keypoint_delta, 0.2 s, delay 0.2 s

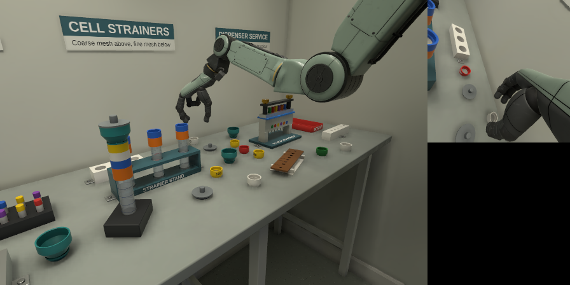R -70 195 839, 5 98 21, -98 1 20, 55, tips 19 19 149, 31 93 150, 8 93 150, -14 48 79. Base. Camera 320, -1 33 94, 100 3 0

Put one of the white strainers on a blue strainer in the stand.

R491552546495496532483495504t500500500i500500500r500500500 B500500500
